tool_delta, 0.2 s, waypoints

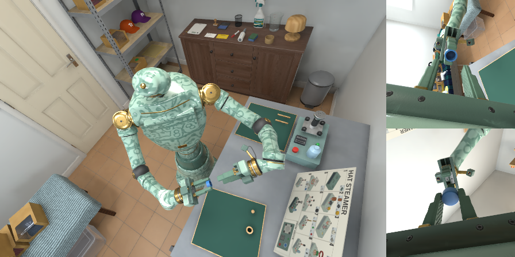R -85 761 228, 92 -33 19, -20 1 98, 28. L -20 738 237, -92 36 -17, 36 93 6, 42. Base. Camera 1072, -16 81 56, 98 19 0

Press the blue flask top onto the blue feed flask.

R499514505492507494492 L506495508490503506500 B500500500
